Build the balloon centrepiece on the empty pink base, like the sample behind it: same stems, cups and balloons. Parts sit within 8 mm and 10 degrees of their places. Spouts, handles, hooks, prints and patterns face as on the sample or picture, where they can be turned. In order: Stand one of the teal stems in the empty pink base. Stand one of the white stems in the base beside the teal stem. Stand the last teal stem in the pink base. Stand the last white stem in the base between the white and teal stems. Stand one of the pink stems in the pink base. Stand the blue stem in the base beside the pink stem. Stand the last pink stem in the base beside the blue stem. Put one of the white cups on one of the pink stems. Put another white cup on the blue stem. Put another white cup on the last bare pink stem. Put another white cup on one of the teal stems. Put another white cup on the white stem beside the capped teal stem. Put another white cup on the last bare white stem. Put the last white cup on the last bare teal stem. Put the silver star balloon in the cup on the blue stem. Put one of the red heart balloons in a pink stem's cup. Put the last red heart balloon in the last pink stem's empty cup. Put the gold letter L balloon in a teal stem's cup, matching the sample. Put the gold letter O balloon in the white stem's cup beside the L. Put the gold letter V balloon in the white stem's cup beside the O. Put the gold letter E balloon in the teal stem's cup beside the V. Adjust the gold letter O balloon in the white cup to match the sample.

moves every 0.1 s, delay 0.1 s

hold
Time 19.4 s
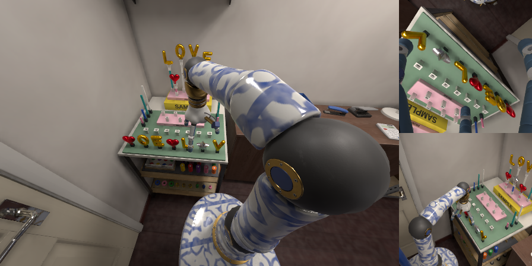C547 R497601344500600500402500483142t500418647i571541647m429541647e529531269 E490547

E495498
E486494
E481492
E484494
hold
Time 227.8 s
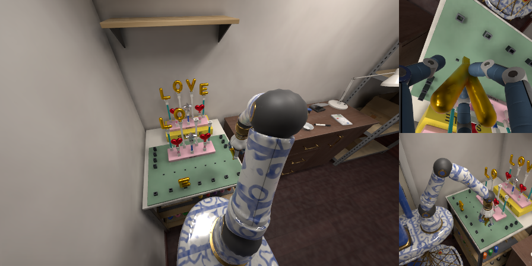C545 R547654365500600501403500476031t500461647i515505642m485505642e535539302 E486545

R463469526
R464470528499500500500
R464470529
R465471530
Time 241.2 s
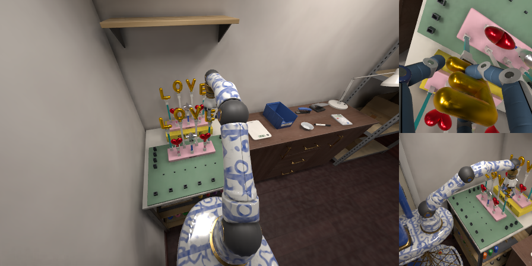C545 R515633416502600501403502476024t500461647i510503641m490503641e525565335 E486545

Rm505500498
hold
R500504500500500500500
R500503500
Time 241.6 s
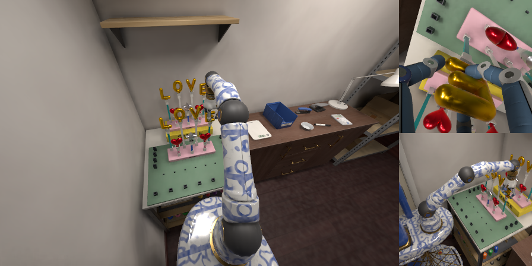C545 R515634416502600501403502476024t500461647i510502640m489502640e525565335 E486545

hold
Rm507501498
hold
hold
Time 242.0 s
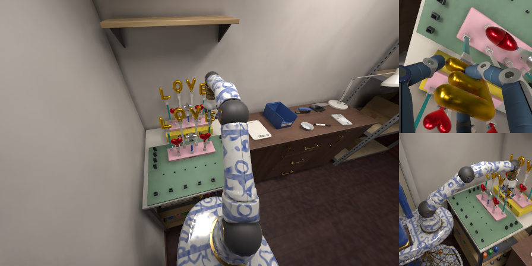C545 R515634416502600501403502476024t500461647i510502640m489502640e525565335 E486545

hold
hold
R500504500
R500505500
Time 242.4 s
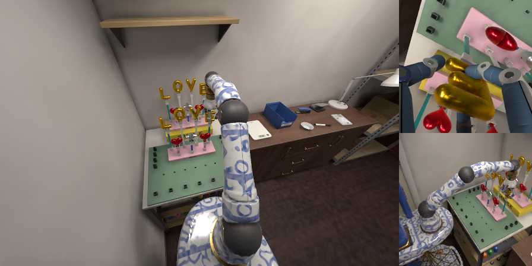C545 R515634416502600501403502476024t500461647i510503640m489502640e525565335 E486545

hold
hold
Ri494500498m505501499
R500502501i498500499m502500499
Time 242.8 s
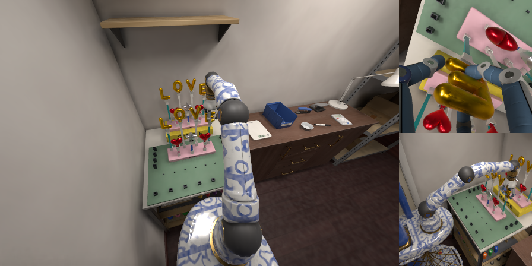C545 R515634416502600501403502476024t500461647i510502640m489502640e525564335 E486545

Ri501500500m499500500
R500501500t500498500i501501500m499501500
R500500500t500497500i502502501m499501500
R500499500t500496500m499502500
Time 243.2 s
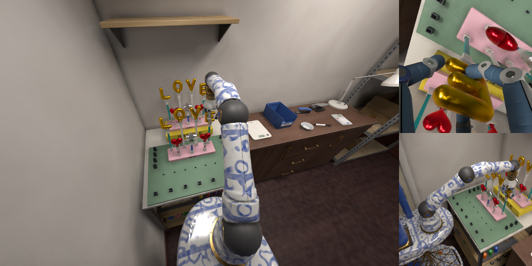C545 R515634416502600501403502476027t500460647i511503640m487502640e525565335 E486545

R500498500t500494500i508506502m493505502
R500497500t500490500i522515505m481514505
R500491500t500492500i523515505m479516505
R500485500501500500500t500497500i517512504m483513504
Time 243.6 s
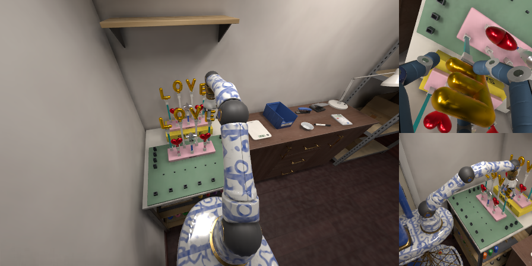C545 R515633416502600501403502476052t500451647i524512644m476511644e525565335 E486545

R500477499t500502500i509507502
R500472499501500501500t500504500m495504501
R500470499502500501500t500504500i502502500
R500470499t500504500
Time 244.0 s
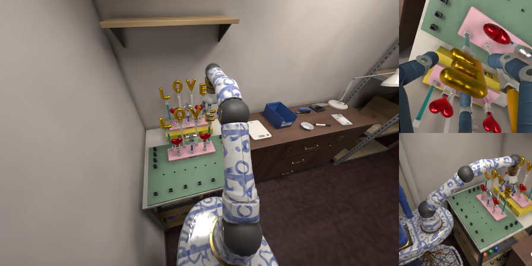C545 R515623416501600502403502476073t500452647i537521647m463521647e525563334 E486545

R496470498503500501500t500503500
R491471498504500502500
R488469496505500502500
R486471496505500502500
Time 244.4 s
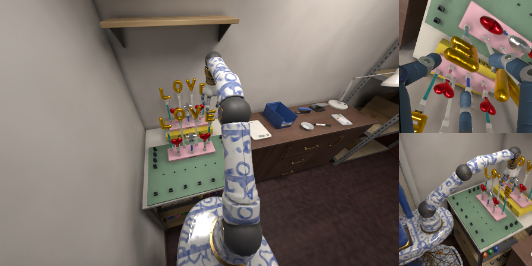C545 R513610416499600508403501476072t500455647i538522647m463522647e524560332 E486545

R488478496504500502500
R492486497503500502500
R496493499
hold
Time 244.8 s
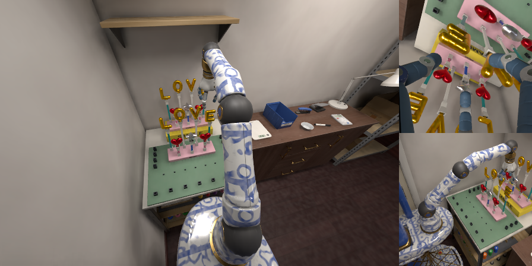C545 R508601415497599513403500476072t500455647i538522647m463522647e523556327 E486545

hold
hold
R495499498t500503500i497498500m503499500
R489499497t500505500i495497500m505497500
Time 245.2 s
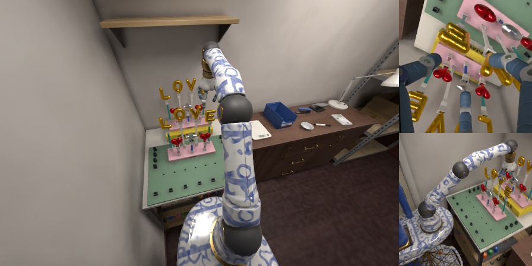C545 R508601415496599513403500476071t500456647i538522647m463522647e523556327 E486545

R484499496t500505500
R482499496t500506500i495497500m505497500
R481498496t500506500i495497500m505497500
R481498496t500506500i495497500m505497500
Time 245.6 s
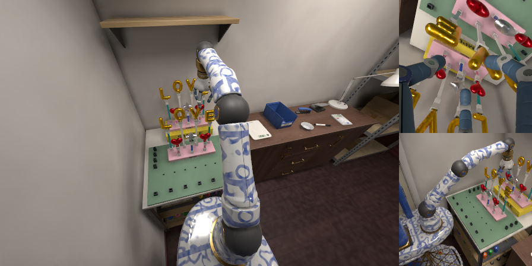C545 R501601413496599513403500476058t500462647i532519647m468518647e520556327 E486545

R481499496t500506500i495497500m505497500
R481499495t500506500i495497500m505497500
R481498495t500506500i495497500m505497500
R480498495t500506500i495497500m505497500
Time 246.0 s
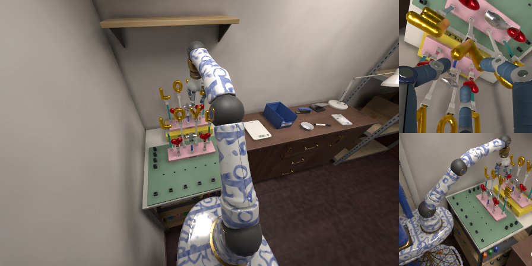C545 R493600411497599513403500476046t500469647i527516647m473515647e517555326 E486545

R480499496t500506500i495497500m505497500
R481499496t500506500i495497500m505497500
R481499495t500506500i495497500m505497500
R481498495t500506500i495497500m505497500
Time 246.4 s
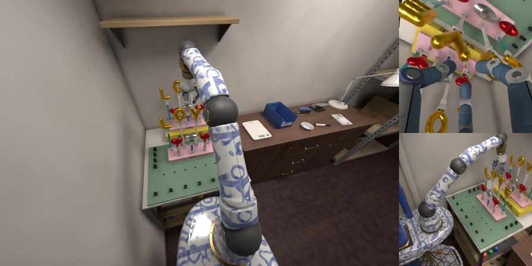C545 R484600409497599513403500476030t500478647i520512647m480512647e513556326 E486545

R481498496t500506500i495497500m505497500
R481499496t500506500i495497500m505497500
R481499496t500506500i495497500m505497500
R482499495t500506500i495497500m505497500
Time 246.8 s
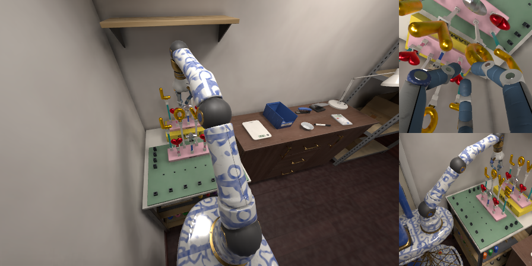C545 R475599407496599513403500476016t500485647i515509647m486508647e509558326 E486545

R486499497t500506500i495497500m505497500
R491499498t500506499i494497499m505497499
R496499499t500506499i494497499m505497499
Rt500504500i495497500m505497500
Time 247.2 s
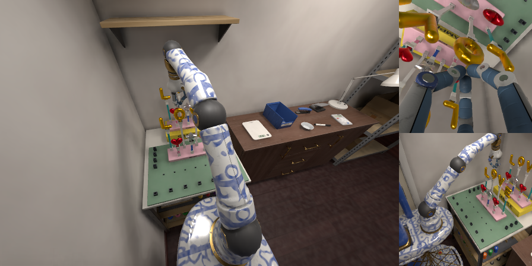C545 R470599406497599513403500476002t500493647i508505647m491505647e505559327 E486545

Ri496497500m505497500
R500500500t500504498i495497497m505497497
R500501500t500506497i493496496m506496496
R499506500
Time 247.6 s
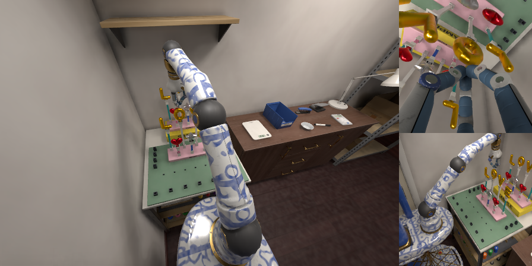C545 R470599406496599513403500476000t500493647i507504648m493504648e505559327 E486545

R498510500i494496497m506496497
R499510500
R500508500
R500507500
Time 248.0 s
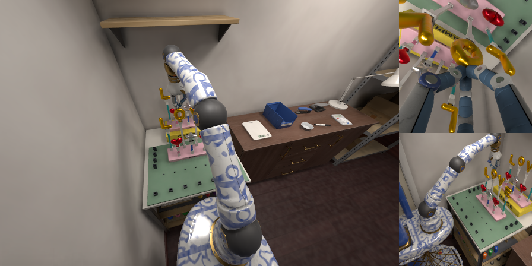C545 R469603406496599513403500476000t500494647i506505648m493504648e506558326 E486545

R500507500
R501507499
R502507499t500508496i491494494m509494494
R502506499
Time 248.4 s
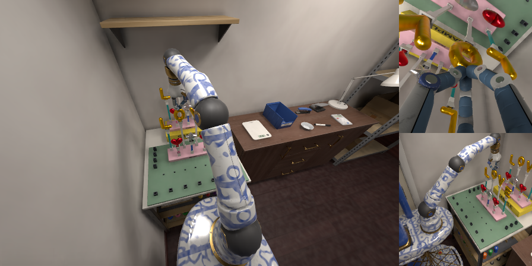C545 R469605406496599514403500476000t500494647i507505648m493504648e506557325 E486545

R502507499
Ri491494495m509495495
hold
R500504501
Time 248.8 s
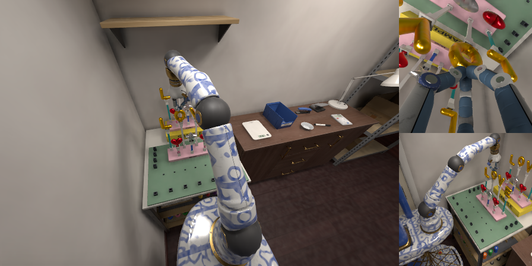C545 R470606405496599514403500476000t500494647i506504647m493504647e507556324 E486545

hold
hold
R501504500
R502505499
hold
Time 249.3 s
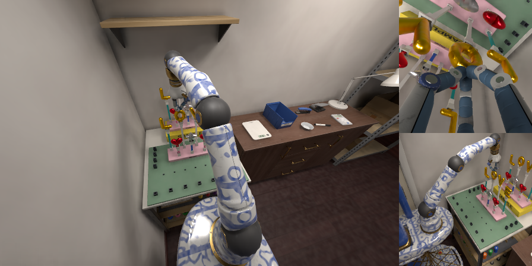C545 R470607405496599514403500476000t500494647i506505647m493504647e507556324 E486545

hold
hold
hold
R500499501
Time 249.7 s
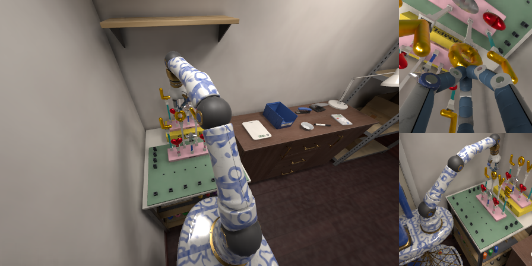C545 R470607405496599514403500476000t500494647i506505648m493504647e508555323 E486545

R500494501
R501488500m509494495
R501484499t500509496i490493494m510494494
R500484500t500509495i489492493m511493493
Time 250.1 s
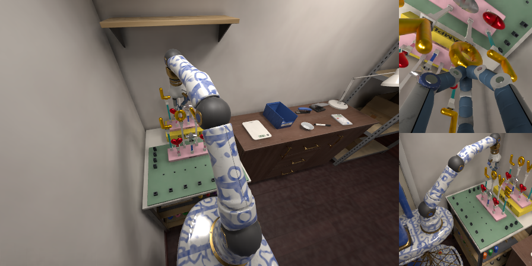C545 R470605405496599513403500476000t500494647i506504647m493504647e507556324 E486545

R500487500t500510495i487492492m512492493
R500493500t500511494i486491491m513492492
Rt500512494m514491491
Rt500513493i485490490m515491490
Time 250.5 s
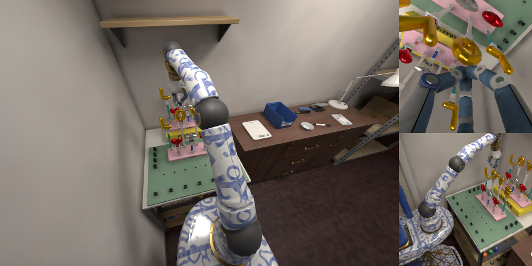C545 R470599405496599513403500476000t500495647i506504647m494504647e506557325 E486545

Rt500507496i492494495m508495495
Rt500504498i495496497m505497497
R502500499t500503498i495497497
R507500494t500495500i503501499m497501499
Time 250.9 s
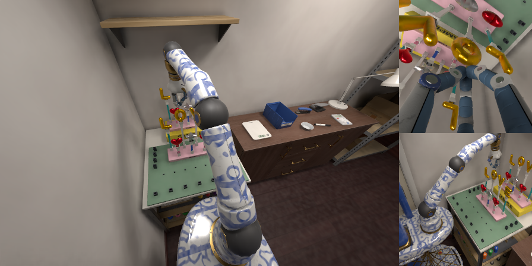C545 R470599405496599513403500476000t500494647i506505648m493505647e506557325 E486545

R514500488t500480500i517509500m484509500
R524501479t500471500i525514500m475515500
R531503472t500477499i523513500m477513500
R537503467t500485499
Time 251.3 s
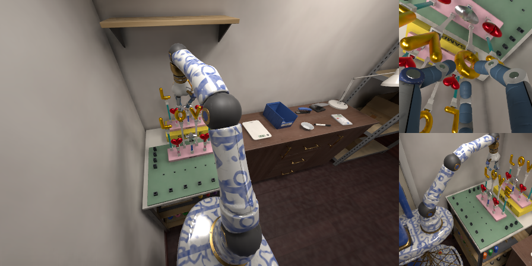C545 R478600398496599514403500476040t500471648i523514647m476514647e512550318 E486545

R540503464t500494499i506503499
R541503463m498501500
R542504463
R541504464
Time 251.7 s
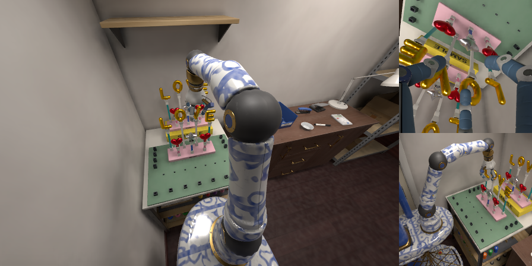C545 R495601383496599514403499476060t500462646i532519647m467519647e522538298 E486545

R541504464
R541504464
R540504465
R536505469
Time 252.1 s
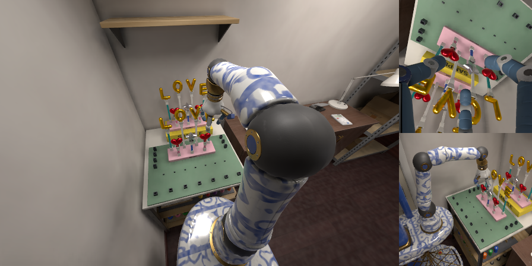C545 R513603367496599514403499476060t500462646i533519646m467519647e526533280 E486545

R530506474
R520508483
R511508491
R504506497
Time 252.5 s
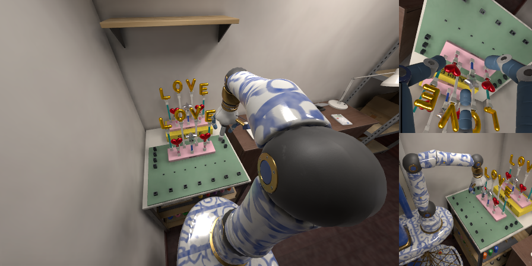C545 R524606358496599514403499476060t500462646i533519646m467519647e527532268 E486545

hold
R500500500
hold
hold
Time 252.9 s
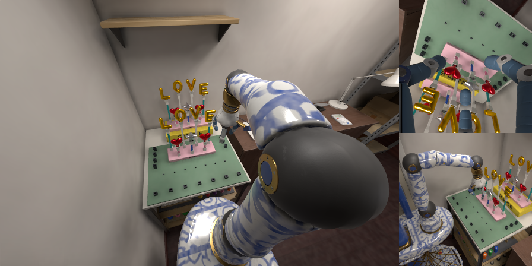C545 R525607357496599513403500476060t500462646i533519646m467519647e527532268 E486545

hold
hold
hold
hold
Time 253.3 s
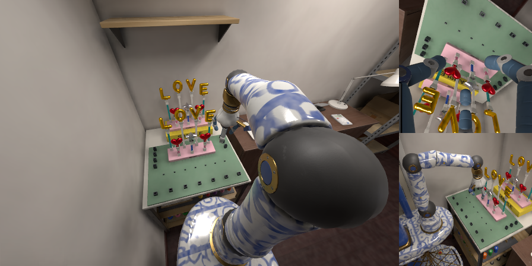C545 R525607357496599513403500476060t500462646i533519646m467519647e527532268 E486545

hold
hold
hold
hold
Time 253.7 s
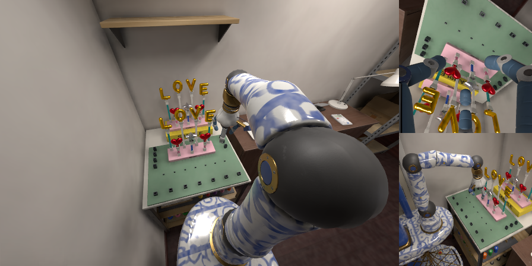C545 R525607357496599513403500476060t500462646i533519646m467519647e527532268 E486545

done
